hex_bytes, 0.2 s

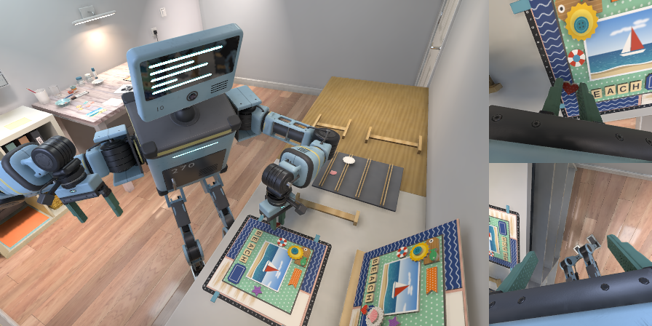R -453 573 505, 21 97 -13, -98 22 4, 110. L 60 739 576, 0 100 1, -81 1 -58, 24. Base. Camera 819, -4 63 77, 100 7 0

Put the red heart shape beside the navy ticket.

800800800800800800000827A9E8267F780562DD41800800800
